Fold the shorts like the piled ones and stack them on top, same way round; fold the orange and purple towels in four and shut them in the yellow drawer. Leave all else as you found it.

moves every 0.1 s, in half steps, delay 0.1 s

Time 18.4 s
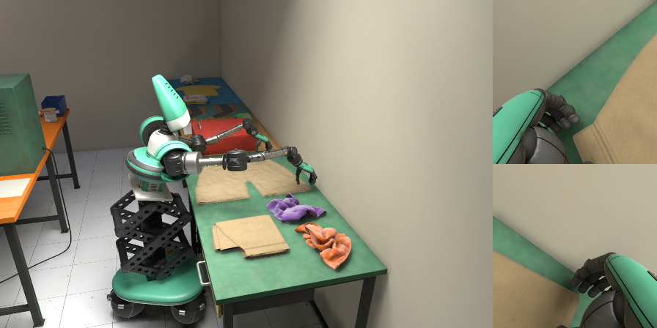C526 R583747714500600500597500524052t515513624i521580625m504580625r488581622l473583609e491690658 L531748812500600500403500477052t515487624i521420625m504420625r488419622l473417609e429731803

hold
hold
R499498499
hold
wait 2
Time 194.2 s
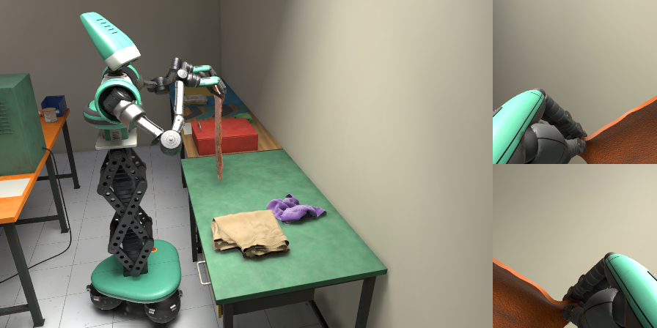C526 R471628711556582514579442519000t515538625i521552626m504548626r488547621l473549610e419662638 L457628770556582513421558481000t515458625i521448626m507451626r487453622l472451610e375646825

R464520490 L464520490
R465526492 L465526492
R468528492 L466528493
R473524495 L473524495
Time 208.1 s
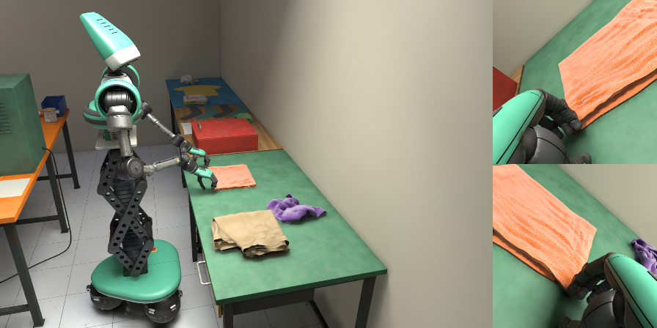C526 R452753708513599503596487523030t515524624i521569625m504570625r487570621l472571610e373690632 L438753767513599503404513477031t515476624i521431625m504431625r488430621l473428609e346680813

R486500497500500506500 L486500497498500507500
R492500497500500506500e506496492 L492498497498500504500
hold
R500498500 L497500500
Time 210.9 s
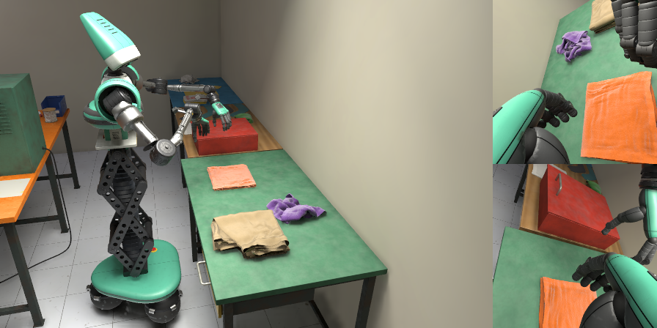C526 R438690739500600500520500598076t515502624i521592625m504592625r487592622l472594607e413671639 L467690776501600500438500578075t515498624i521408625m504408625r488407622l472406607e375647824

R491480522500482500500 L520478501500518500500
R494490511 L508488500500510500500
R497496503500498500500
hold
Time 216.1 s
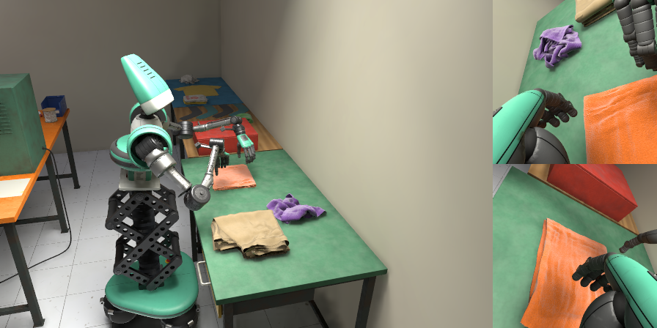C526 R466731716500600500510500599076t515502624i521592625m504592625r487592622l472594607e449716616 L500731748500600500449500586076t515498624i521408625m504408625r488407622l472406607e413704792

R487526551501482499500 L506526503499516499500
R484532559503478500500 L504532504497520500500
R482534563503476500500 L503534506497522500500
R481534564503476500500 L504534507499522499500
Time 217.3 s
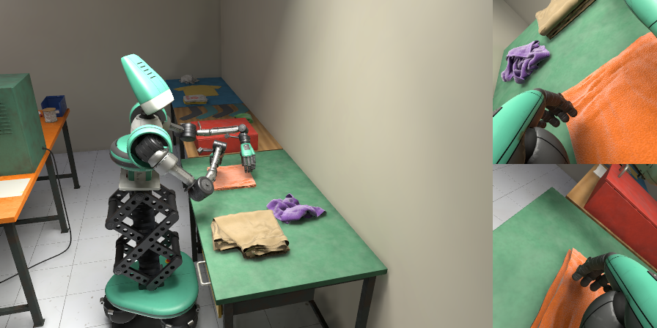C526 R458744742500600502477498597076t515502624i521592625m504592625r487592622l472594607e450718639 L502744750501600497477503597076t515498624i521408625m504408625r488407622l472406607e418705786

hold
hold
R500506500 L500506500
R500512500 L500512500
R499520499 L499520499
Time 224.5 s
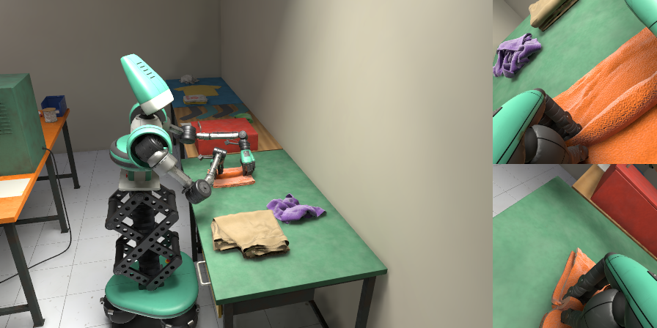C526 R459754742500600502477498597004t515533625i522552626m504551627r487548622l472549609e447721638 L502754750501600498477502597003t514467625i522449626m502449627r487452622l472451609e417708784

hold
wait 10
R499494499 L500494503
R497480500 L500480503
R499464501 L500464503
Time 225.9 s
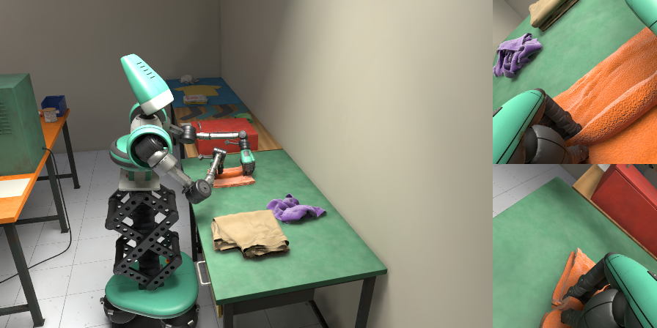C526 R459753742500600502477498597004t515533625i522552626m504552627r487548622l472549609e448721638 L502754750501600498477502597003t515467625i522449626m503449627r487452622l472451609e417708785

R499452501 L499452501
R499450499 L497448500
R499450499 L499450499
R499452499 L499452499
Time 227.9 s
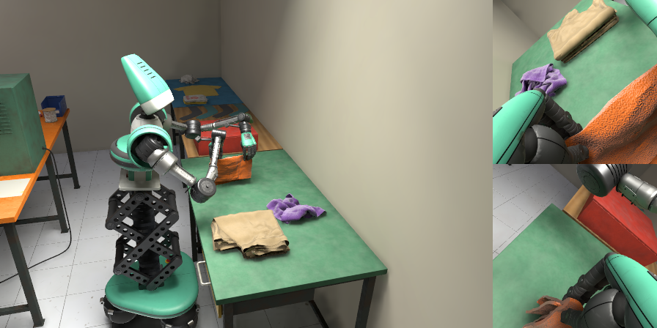C526 R459721720500600502477498597004t515533625i522552626m504552627r487548622l472549609e453713623 L503721729501600498477502597003t515467625i522449626m503449627r487452622l472451609e426700781

R506504448 L506504448
R507506446 L507506446
R507506446 L507508446
R506506456 L506506453
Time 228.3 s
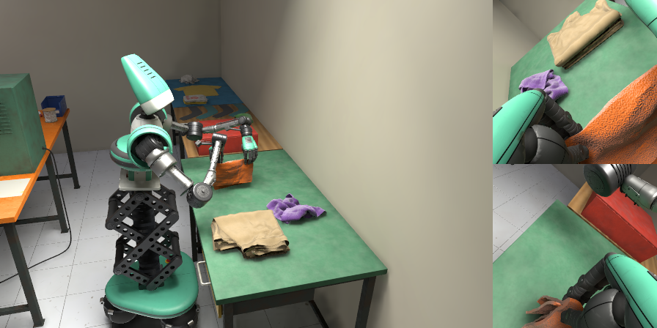C526 R461722709500600502477498597004t515533625i522552626m504552627r487548622l472549609e450713612 L504722718500600498477502597003t515467625i522449626m503449627r487452622l472451609e430700775

R504506469 L504502466
R502502484 L502502484
R500500494
hold
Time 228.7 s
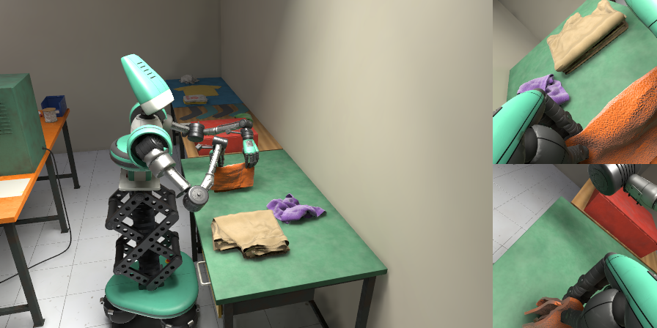C526 R462723703500600502477498597004t515533625i522552626m504552627r487548622l472549609e448713608 L505723712501600498477502597003t515467625i522449626m503449627r487452622l472451609e431700772

hold
hold
hold
hold
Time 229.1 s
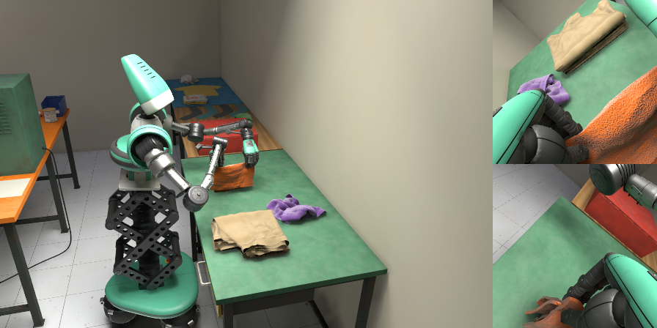C526 R462723703500600502477498597004t515533625i522552626m504552627r487548622l472549609e448713608 L505723712501600498477502597003t515467625i522449626m503449627r487452622l472451609e431700772

hold
hold
hold
hold
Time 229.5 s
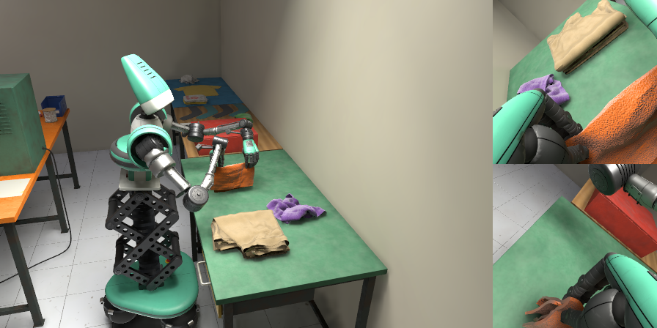C526 R462723703500600502477498597004t515533625i522552626m504552627r487548622l472549609e448713608 L505723712501600498477502597003t515467625i522449626m503449627r487452622l472451609e431700772

hold
hold
hold
hold
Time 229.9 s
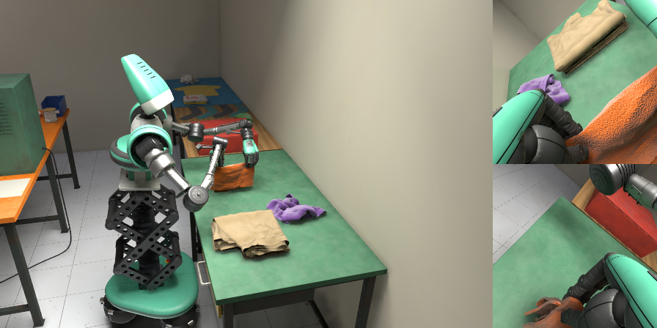C526 R462723703500600502477498597004t515533625i522552626m504552627r487548622l472549609e448713608 L505723712501600498477502597003t515467625i522449626m503449627r487452622l472451609e431700772

hold
hold
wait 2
R500504492 L502504493
R502508484 L503508483
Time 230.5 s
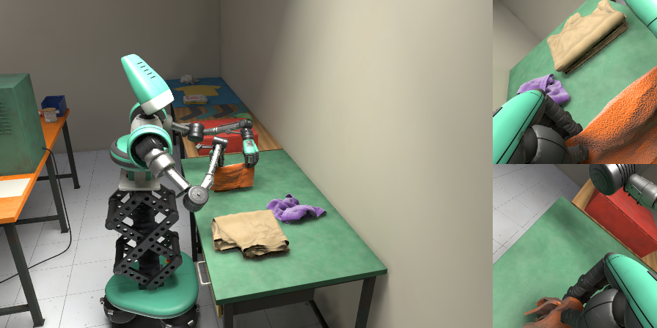C526 R462724703500600502477498597004t515533625i522552626m504552627r487548622l472549609e447713607 L505724712501600498477502597003t515467625i522449626m503449627r487452622l472451609e431700772

R505512476 L504512475
R505514470 L504514472
R504516469 L505516470
R504516469 L505516470
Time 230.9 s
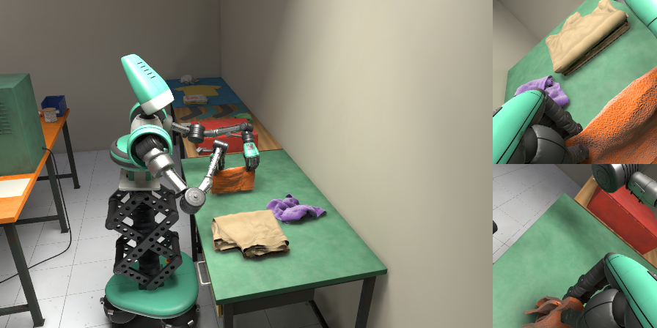C526 R463727697500600502477498597004t515533625i522552626m504552627r487548622l472549609e444712601 L506727706500600498477502597003t515467625i522449626m503449627r487452622l472451609e432701768

R505518470504500502500 L504518469504500499500
R505518470508500503500 L505518470507500496500
R507518469511500503500 L507518469510500496500
R505518468511500503500 L504518469510500496500
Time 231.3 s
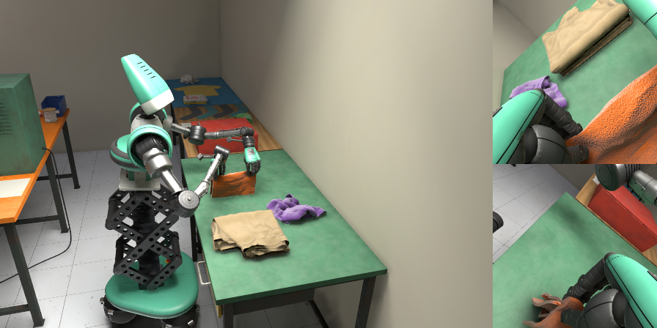C526 R464731691498600508477492597004t515533625i522552626m504552627r487548622l472549609e438712594 L507731700502600503477498597003t515467625i522449626m503449627r487452622l472451609e434701764

R507520469511500503500 L504518469510498496500
R507520469513500502500 L505518470511498495500
R505520470513500502500 L505518470511500495500
R505522470511500503500 L505520470510500496500
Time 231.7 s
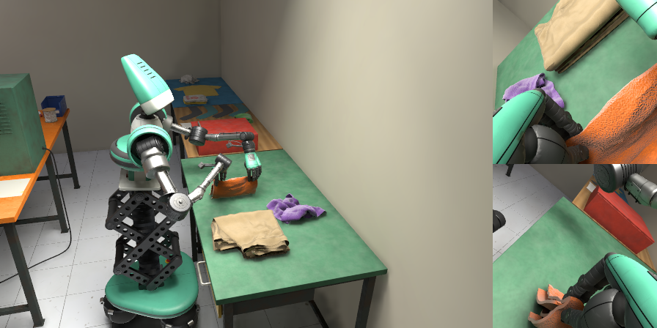C526 R465735684497599517477483596004t515533625i522553626m504552628r487548622l472549609e430710586 L509735693505599511476491597003t515467625i522449626m503449627r487452622l472451609e436700758

R507522472513500505500 L507522472511500498500
R507522472514500503500 L507522472513498496500
R507522472514500503500 L504522472513498496500e509488475
R505524470514500503500 L504522472513498496500e512480478
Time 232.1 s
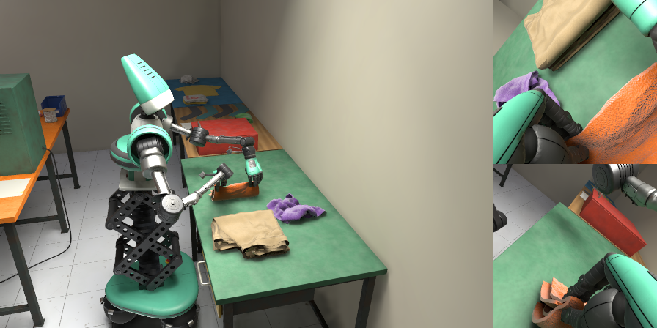C526 R467740678494596526478473594004t515534625i522553627m504553628r487548622l472549609e424709581 L510740688507598520475483595003t515468625i522449626m503450627r487452622l472451609e438699752

R505524473514500503500 L504522472513498496500e513476476
R505524473513500505500 L505522473513498496500e512476472
R507524472511500503500 L505522473513498496500e511476468
R505524473513500502500 L505524473513498496500e511476465
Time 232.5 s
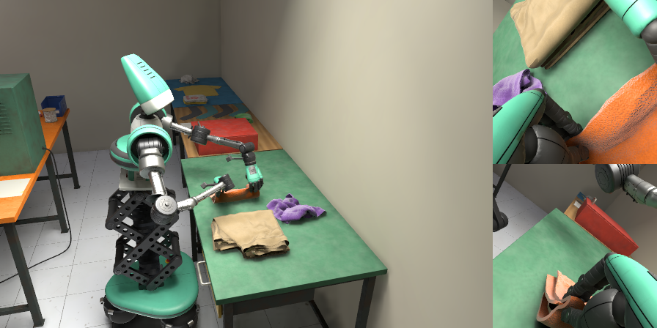C526 R468745673492593536478463591004t515534625i522553627m504553628r487548622l472549609e418709579 L511745682509595529473474593003t515468625i522450626m503450627r487452622l472451609e440693746

R505526473514500503500 L505524473513498496500e510476461
R506526475514500503500 L504524475513498496500e507478458
R503520480510500502500 L503518480510500496500e504484463
R502514487507500502500 L502512487506500497500e502492476
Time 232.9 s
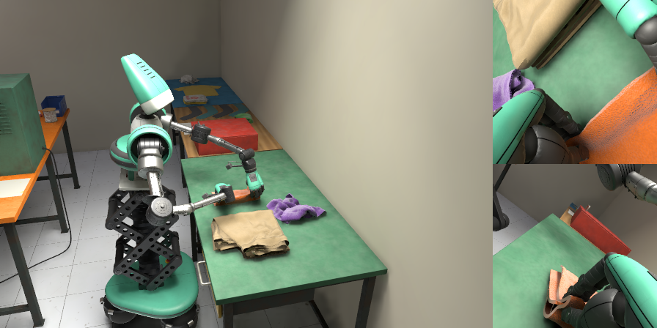C526 R469751668490589545479454586004t515535625i522554627m504553628r487548622l472549609e414711579 L512750677511592538471466590003t515468626i522450626m503450627r487452622l472451609e442689738

Rm501483491 L500506494e503496489
hold
R500498500
hold
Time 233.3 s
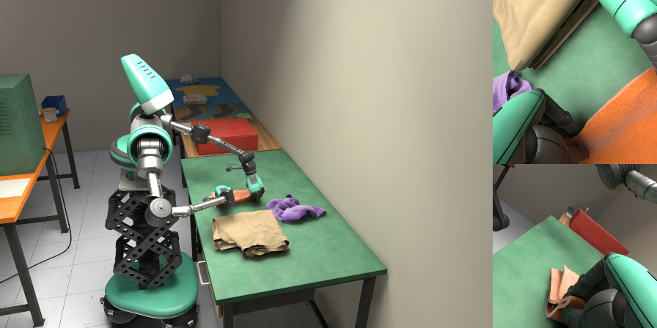C526 R469751667489588546479453586004t515535625i522554627m501553628r487548622l472549609e414712580 L512751677511592539471466589003t515468626i522450626m503450627r487452622l472451609e442688737

L500500500503500500500
R500500500
R500500497497500500500t505535484i497478490m504487493r500502501l500502501 L500498497497500500500t505462483i497519491m502510494r500498500l500497500
R502498493493500498500t502516494i499495497m502503498r500509501l498511502 L502496493493502498500t502481493i499499500m501495499r500492500l498489502
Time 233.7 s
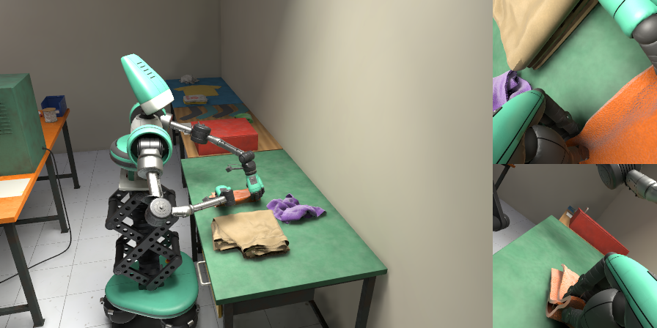C526 R469751667489589545479454586004t515535625i522554627m502553628r487548622l472550609e414711580 L512751676511592539471466589003t515468626i522450626m503450627r487452622l472451609e442688736

R503494489486500497500t500492499i499514500m501517498r500523501l499522501 L502496487490502498500t500506499i499481500m500478501r499474502l499477501e503496509
R503492486479500495500t500482500i499522499m500521497r500523500l500523500 L503494483486502497500t500516499i499477500m500479499r500475500l499476500e502494511
R503490483479500495500t500479500i499521498m500519498r501515499 L505492482485504495500t500521500i499479499m500484498r501481499l501485499e501498513
R505488482485500495500t500485500m501511499r501509499l502508499 L505490482486504497500t500514500i500487499m500490498r501492498l501492499
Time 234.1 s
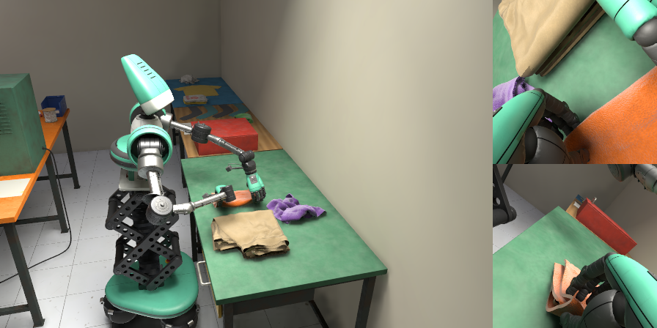C526 R470750664492594533478466591038t515521625i521573626m504573625r487571622l471574610e416707577 L513750673514594530472475593036t515479625i521428626m504429626r487426622l471426610e442688738

R503488483487500498500t500496500i500504500m500503500r500506499l501505499 L502488482487502498500t500504500i500496499m500495499l502495499
R503486483487500498500i500499500r500504500 L503486483487502498500r500499500
R503486486489500497500 L503484486489502497500e504494510
R500484489493500498500t500501500i500499500 L502484493490502498500t500499500e505488511
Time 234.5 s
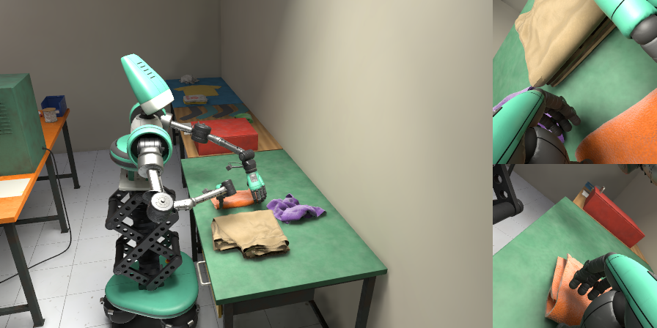C526 R471747660494597524478475594045t515517625i521576625m504577625r487577622l472578610e417702574 L514747669516596521474484595045t515484625i521423625m504424625r487423622l473421609e442688739

R500482492496502498500 L502482496493500498500e502488511
R502480493496502498500 L500482497494500500500
R500480494 L500480497494500500500
R500478494497502500500 L501478499494498500500
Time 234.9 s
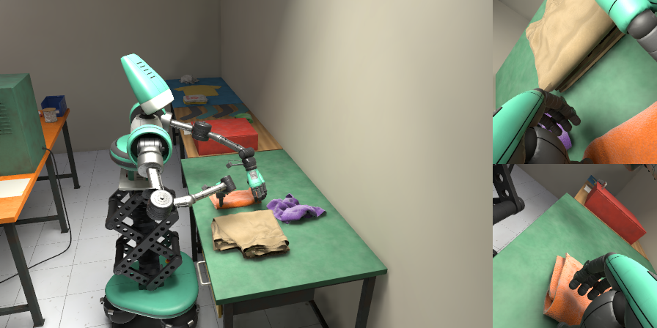C526 R471743658495598522478478595045t515517625i521577625m504577625r488577622l472579610e418699573 L514743668517597516474489596044t515483624i521423625m504424625r487423622l473421609e443686742

R502480496494502500500 L500478497493498501500
R502478496 L500476497e501488510
R500474497497502500500 L501476499494500500500e505484511
R500474497497502500500 L500474500494500500500e504482513
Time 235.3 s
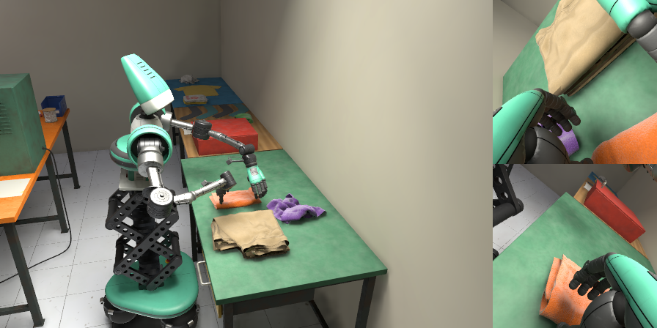C526 R471739657496598519480481596045t515517625i521576625m504577625r488577622l472579610e418696571 L515738667516598512473493596044t515483624i521423625m504424625r487423622l473421609e443684744

R501476499496502498500 L500476500494500500500e502486511
R500480500 L500480500496500501500
R499490501 L499490501
R500496500
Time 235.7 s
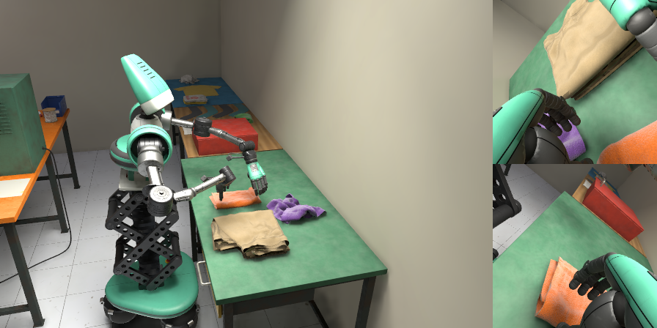C526 R472735657497599517480483597045t515517625i521576625m504577625r488577622l472579610e419693571 L514734667516598509473495596044t515483624i521423625m504424625r487423622l473421609e444682745

hold
hold
R506488492500508500500 L504490507499496501500
R516476482497518500500 L507478516497494503500
R523466475496526501500 L509468524494492505500e502480520
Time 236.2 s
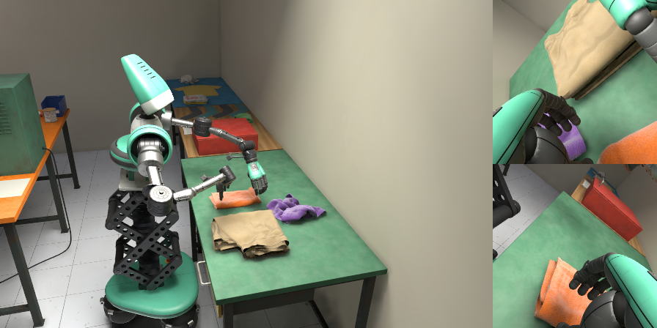C526 R473733655497599517485483597045t515517625i521576625m504577625r488577622l472579610e418690569 L515733668515598509471496596044t515483624i521423625m504424625r487423622l473421609e444681747

R528460471496532501500 L510466529494490508500e502474520
R532458470494534500500 L513464532494488508500e502474520
R534460469494534500500 L512466530496488507500
R535462470496532501500 L512466530496488507500
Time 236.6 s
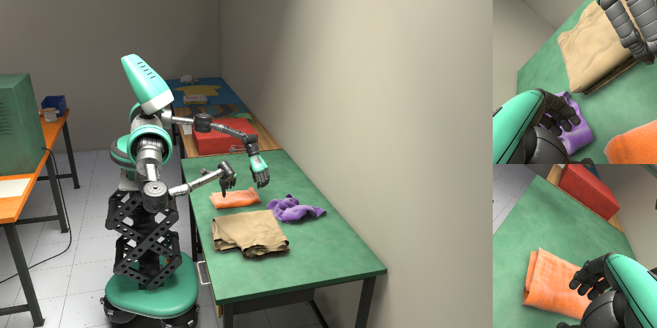C526 R479725649501599514508486599045t515517625i521576625m504577625r488577622l472579610e414687567 L517726674509599505464498593044t515483624i521423625m504424625r487423622l473421609e444676751

R536466471496532501500 L510468529494488508500
R538468473494534500500 L510472529494488508500
R539470474494534500500 L511474526496488507500
R539474474494534500500 L509476524496490507500
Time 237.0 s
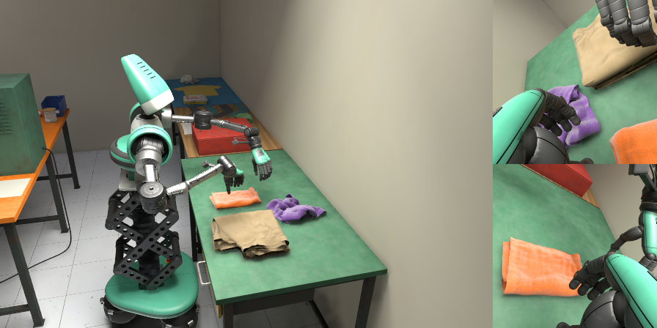C526 R487717642503599510532489594045t515517625i521576625m504577625r488577622l472579610e414686567 L519720680503600502456500590044t515483624i521423625m504424625r487423622l473421609e444674754

R540476476496534501500 L508478523496490504500
R540478479497534503500 L508478523499490501500
R540480479497534503500 L506480521500490500500
R543482479496534501500 L506482521500490500500
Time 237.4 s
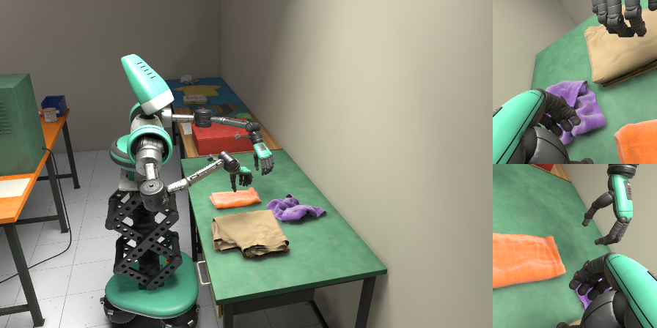C526 R496712637503600507555492583045t515517625i521576625m504577625r488577622l472579610e416682566 L521715685501600500450500586044t515483624i521423625m504424625r487423622l473421609e444672757

R546480479496534501500 L506482521500490500500
R547482480497534503500 L505482520500490500500
R549484482499534501500 L506484521500490500500
R550484483497534500500 L506486521500490500500
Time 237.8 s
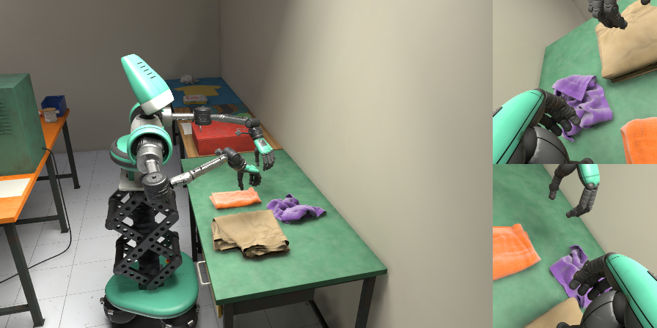C526 R506709633503600504575495566045t515517625i521576625m504577625r488577622l472579610e420671566 L522711689501600500443501582044t515483624i521423625m504424625r487423622l473421609e443670761

R550484483497534503500 L506486519500490500500
R551488485497534503500 L505486517500490500500
R553490486497534503500 L505488517500488500500
R553492486497534503500 L504490516500490500500
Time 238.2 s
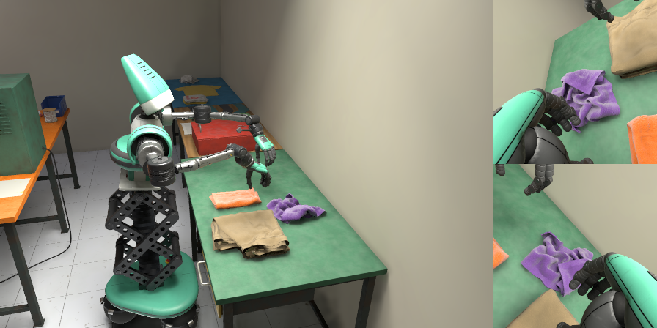C526 R517706629501600502589498545045t515517625i521576625m504577625r488577622l472579610e426653570 L524708693501600500437501578044t515483624i521423625m504424625r487423622l473421609e442669763

R551492487497532500500 L504492516500490500500
R543494490497526500500 L502494511501492501500
R531498495499518501500 L501496507500494500500
R514500498500510500500 L500498503500498500500
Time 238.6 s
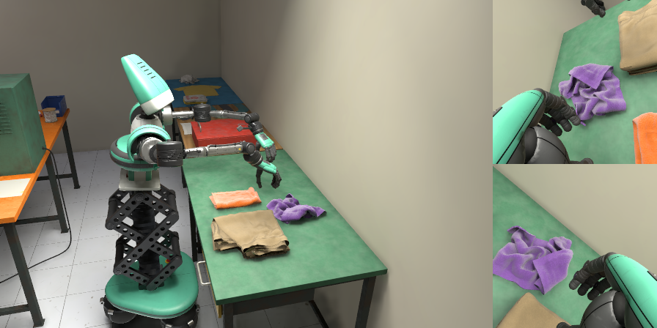C526 R527705627500600500597500526045t515517625i521576625m504577625r488577622l472579610e433643576 L525707696500600500432500573044t515483624i521423625m504424625r487423622l473421609e442668765

hold
hold
hold
hold
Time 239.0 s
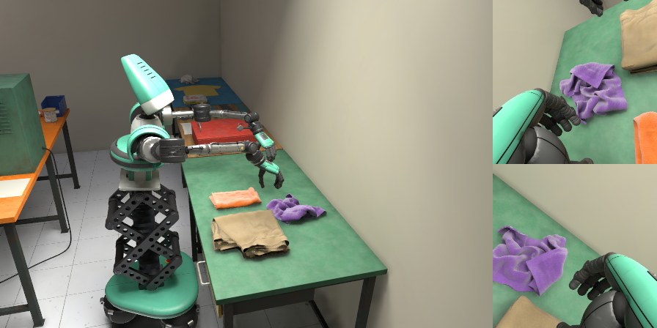C526 R528705626500600500597500523045t515517625i521576625m504577625r488577622l472579610e433643577 L525707696500600500431500573044t515483624i521423625m504424625r487423622l473421609e442668765

hold
Re500514494
Re503534489
R500500500e506542489
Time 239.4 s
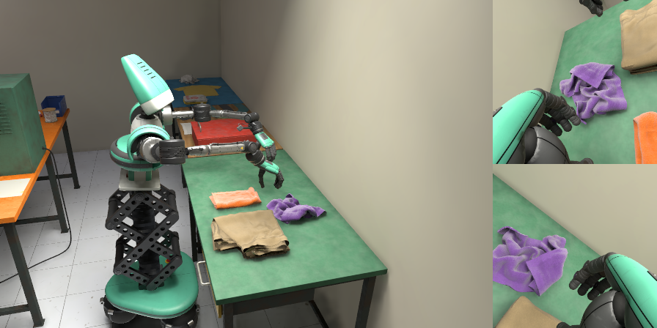C526 R528705627500600500597500523045t515517625i521576625m504577625r488577622l472579610e433646575 L525707696500600500431500573044t515483624i521423625m504424625r487423622l473421609e442668765

R500500500e505540490
Re504536493
Re502534493
R499500501500498500500e500526494
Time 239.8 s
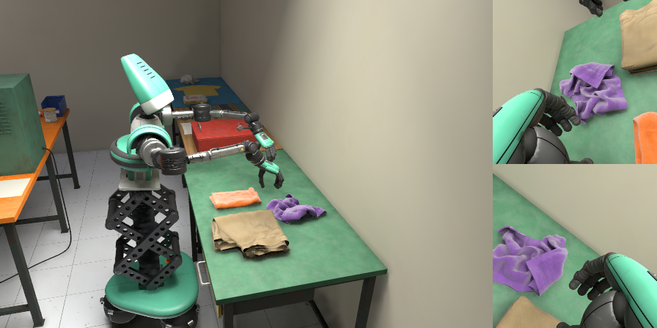C526 R528705626500600500597500523045t515517625i521576625m504577625r488577622l472579610e434654574 L525707696500600500431500573044t515483624i521423625m504424625r487423622l473421609e442668765

Re502522496
Re502522496
R500500500e503524497
Re503520500 Le500494500
